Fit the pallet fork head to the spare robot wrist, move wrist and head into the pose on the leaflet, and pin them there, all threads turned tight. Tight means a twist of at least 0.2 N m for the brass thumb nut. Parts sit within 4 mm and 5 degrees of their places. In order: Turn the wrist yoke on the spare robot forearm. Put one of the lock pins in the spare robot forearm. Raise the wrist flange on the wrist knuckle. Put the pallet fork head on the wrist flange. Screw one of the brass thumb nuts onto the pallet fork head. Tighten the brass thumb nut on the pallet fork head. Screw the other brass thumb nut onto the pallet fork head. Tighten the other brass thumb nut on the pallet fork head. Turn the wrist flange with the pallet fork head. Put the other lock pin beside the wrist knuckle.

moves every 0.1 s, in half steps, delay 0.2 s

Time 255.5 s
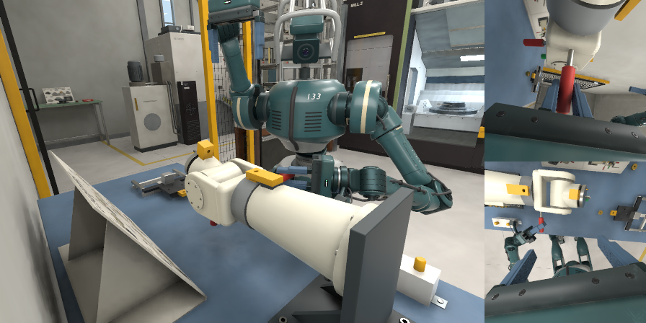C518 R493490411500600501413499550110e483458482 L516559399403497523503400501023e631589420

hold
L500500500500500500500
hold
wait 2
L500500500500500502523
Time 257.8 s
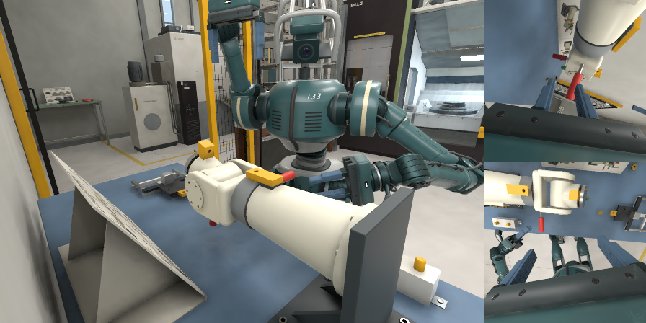C518 R493490411500600501413499550110e483458482 L537564388405529509470405491036e653568417

L524512474509484465500
L524514474509484465500
L526514475509484465500
L526514475509484465500
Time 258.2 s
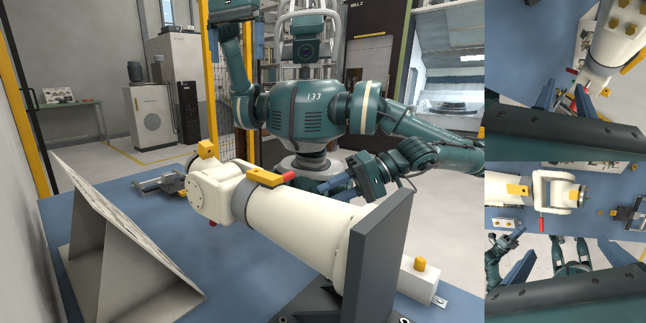C518 R493490411500600501413499550110e483458482 L541567383413549502452414482036e656557412

L526512475509484467500
L526512475509484467500
L527512477509484465500
L527512477509484465500
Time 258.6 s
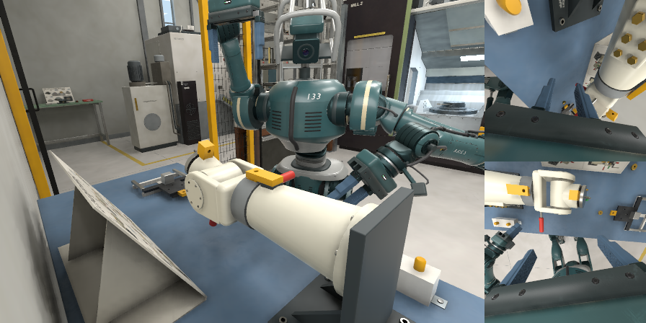C518 R493490411500600501413499550110e483458482 L547570378427569496435430470036e655551407

L527512477509484465500
L528512475509484465500
L527510477509484465500
L527508477507484465500
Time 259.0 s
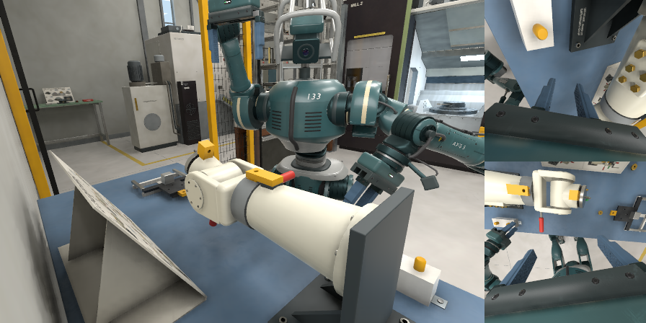C518 R493490411500600501413499550110e483458482 L552572373448585494424450457036e648552401

L529508477507484465500
L529510477509484467500
L529510479509484467500
L529508479509484465500e469478473
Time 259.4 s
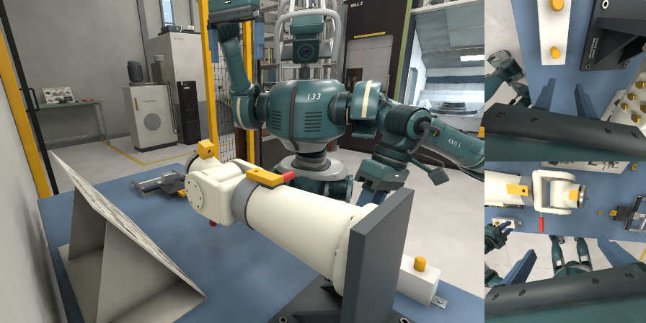C518 R493490411500600501413499550110e483458482 L559574367474597495421476444036e638552393

L526506481507486467500e477466475
L521502486505490475500e483472482
L514502491503492484500e486484489
hold
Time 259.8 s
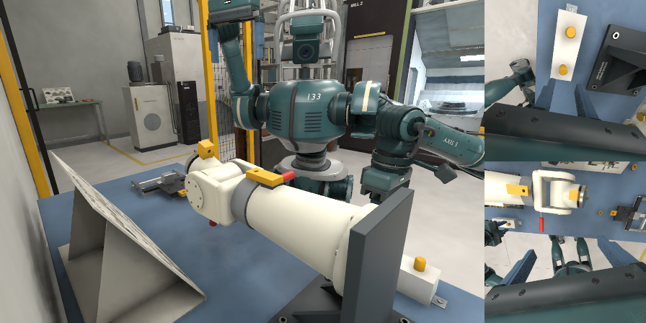C518 R493490411500600501413499550110e483458482 L564575364495600499423495436036e633548389

hold
hold
L502508498
L504520499e511496504
L504530499e515490505
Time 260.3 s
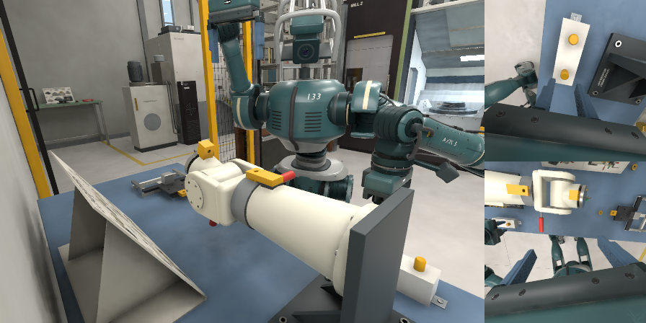C518 R493490411500600501413499550110e483458482 L566576363500600500425500434036e632546387

L505536497502500500500
L504536499
L502534500
L500526500
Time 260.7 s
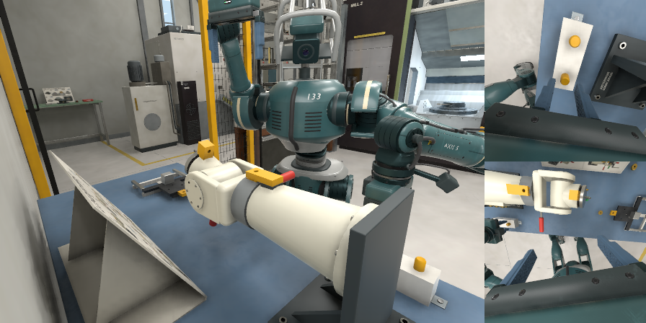C518 R493490411500600501413499550110e483458482 L566581362500600500425500434036e634545388

L500520500
L500512500
hold
L500500500
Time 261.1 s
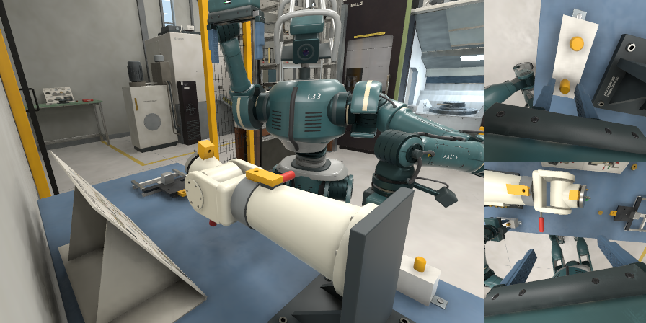C518 R493490411500600501413499550110e483458482 L567587362500600501425500434036e635547389

L500500500500500500464
hold
hold
hold
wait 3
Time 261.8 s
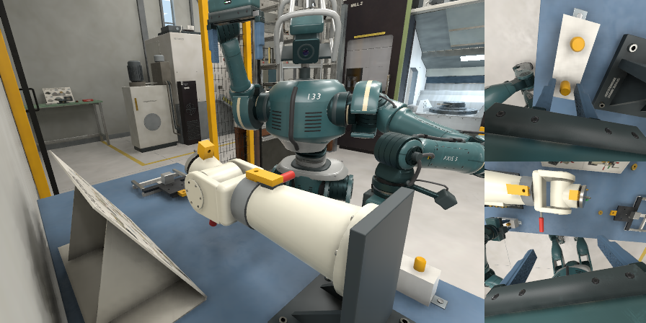C518 R493490411500600501413499550110e483458482 L567588362500600501425500434025e635547390

hold
hold
hold
L500486500
L500470500
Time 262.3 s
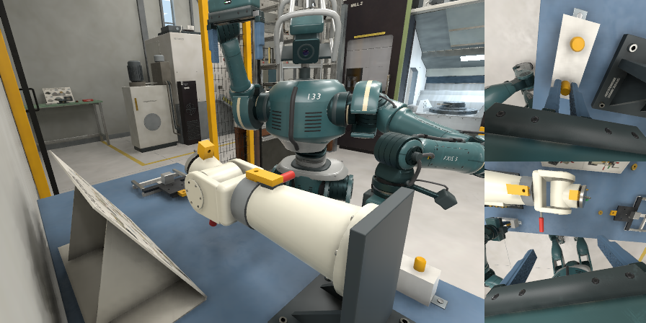C518 R493490411500600501413499550110e483458482 L567588362500600501425500434016e635547390

L500442500
L498420500e497456487
L487406501e488432479
L477404503e474426476
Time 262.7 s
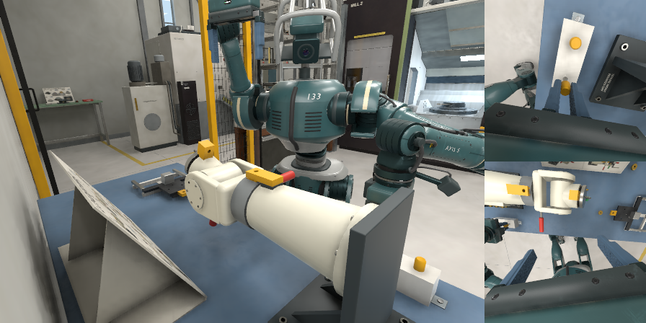C518 R493490411500600501413499550110e483458482 L567577362499600500425500434016e634543388

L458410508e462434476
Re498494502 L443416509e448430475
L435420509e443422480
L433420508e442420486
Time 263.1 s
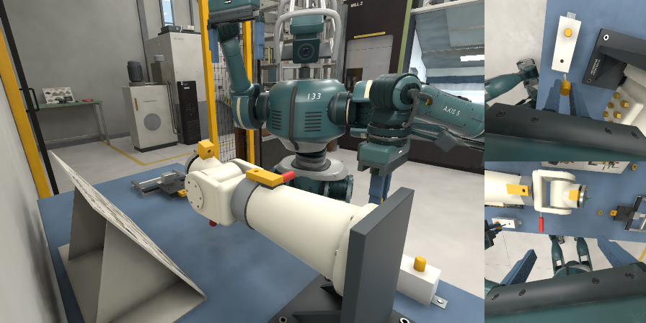C518 R493490411500600501413499550110e483457482 L558557363499600501425500434016e627528383

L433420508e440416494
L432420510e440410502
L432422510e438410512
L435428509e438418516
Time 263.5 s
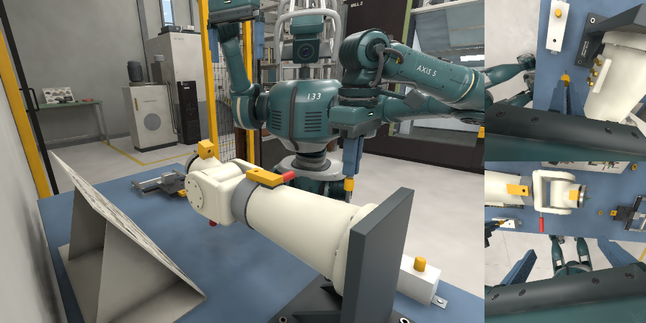C518 R493490411500600501413499550110e483458482 L544541366500600501425500434000e614510381

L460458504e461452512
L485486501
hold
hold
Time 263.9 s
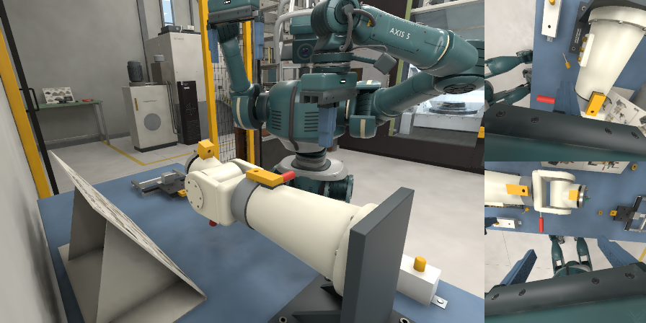C518 R493490411500600501413499550110e483458482 L535531367500600501425500434000e605498383

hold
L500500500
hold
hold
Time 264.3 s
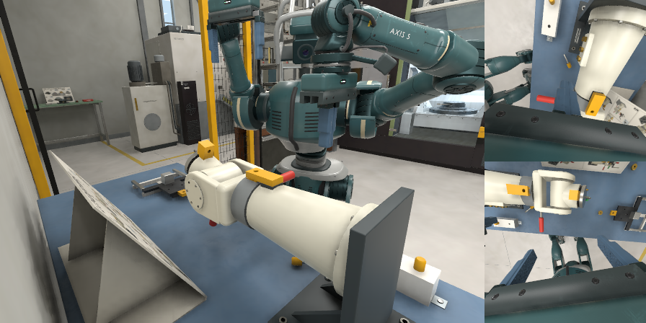C518 R493490411500600501413499550110e483458482 L535531367499600501425500434000e605498383

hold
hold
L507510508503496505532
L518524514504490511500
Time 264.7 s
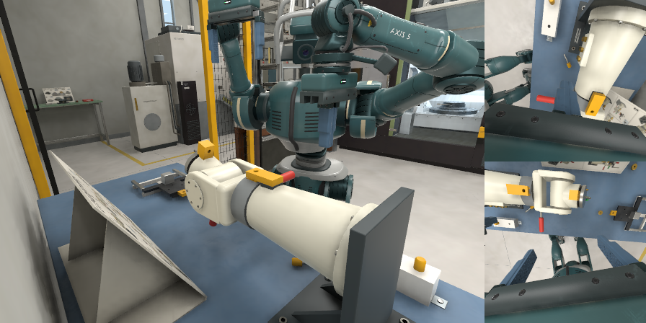C518 R493490411500600501413499550110e483458482 L535531367499600501425500434000e605499383

L530540523508484520500
L539552531511480525500
L544556536513478527500
L543558538512476529500
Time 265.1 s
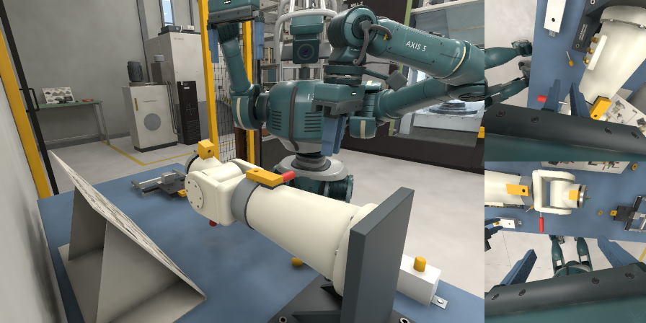C518 R493490411500600501413499550110e483458482 L540537370489599504431495428023e613503383

L538558534512476529500
L531560527512478529500
L520562521512478529500
L511564515512476529500
